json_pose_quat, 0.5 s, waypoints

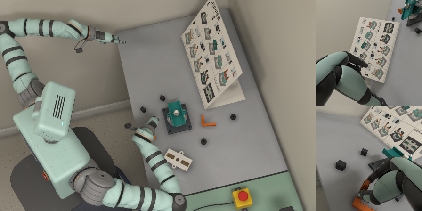R 401 -40 46, -7 42 -91, 99 16 0, 5, tips 12 26 105, 13 51 105, 6 37 60. L 478 302 223, 45 8 -89, -64 73 -26, 61, tips 13 11 103, 13 -89 104, 5 -37 63. Base. Camera 74 -784 1838, 21 40 -89, 81 -59 -7
{"right": {"position": [0.401, -0.040, 0.046], "rotation": [0.166, -0.633, -0.743, -0.141], "gripper": 0.005, "thumb": [0.012, 0.026, 0.105], "index": [0.013, 0.051, 0.105], "middle": [0.006, 0.037, 0.060]}, "left": {"position": [0.478, 0.302, 0.223], "rotation": [0.230, -0.365, 0.901, -0.049], "gripper": 0.061, "thumb": [0.013, 0.011, 0.103], "index": [0.013, -0.089, 0.104], "middle": [0.005, -0.037, 0.063]}, "base": [0.000, 0.000, 0.000]}

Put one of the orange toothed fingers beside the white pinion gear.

{"right": {"position": [0.401, -0.040, 0.071], "gripper": 0.000, "thumb": [0.014, 0.036, 0.102], "index": [0.014, 0.042, 0.103], "middle": [0.006, 0.037, 0.055]}, "left": {"rotation": [0.232, -0.366, 0.900, -0.049], "thumb": [0.013, 0.010, 0.103]}}
